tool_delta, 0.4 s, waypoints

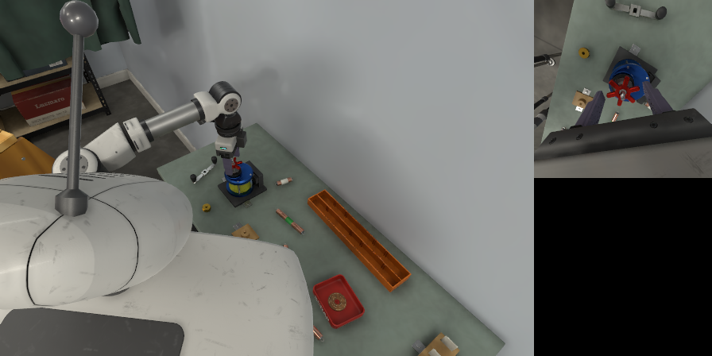R -111 687 689, -1 100 1, 20 -1 98, 68. Camera 826, -1 74 67, 100 1 0

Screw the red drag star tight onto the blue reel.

R500500500500500496476
